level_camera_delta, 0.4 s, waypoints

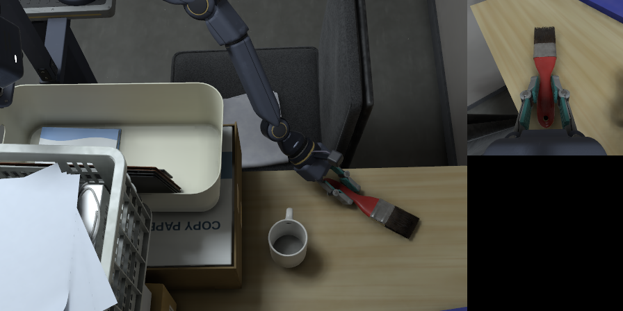R 136 1469 571, 68 61 -41, -52 0 -86, 24. Camera 2239, -7 91 41, 100 8 0

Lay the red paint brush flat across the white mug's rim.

R469372484500548500477
